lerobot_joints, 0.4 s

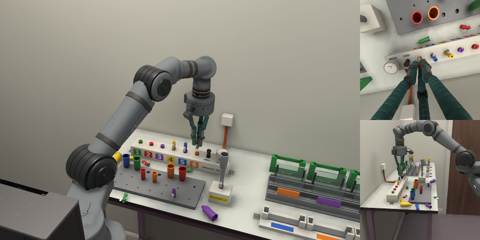R joints -16 39 47 57 -26 91 -80, 643 -134 933, 0 1 -100, -50 87 1, 12. Torso joints 700. Base. Camera -390 -394 1641, 82 27 -50, 32 -95 2
{"j1.pos": -16.1, "j2.pos": 38.7, "j3.pos": 46.6, "j4.pos": 57.1, "j5.pos": -26.4, "j6.pos": 91.1, "j7.pos": -79.5, "grip.pos": 9, "t1.pos": 700.1, "forward.pos": 0.0, "left.pos": 0.0, "turn_left.pos": 0.0}

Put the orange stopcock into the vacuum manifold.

{"j1.pos": -16.3, "j2.pos": 39.1, "j3.pos": 47.1, "j4.pos": 58.6, "j5.pos": -25.4, "j6.pos": 88.6, "j7.pos": -82.9, "grip.pos": 0, "t1.pos": 700.1, "forward.pos": 0.0, "left.pos": 0.0, "turn_left.pos": 0.0}
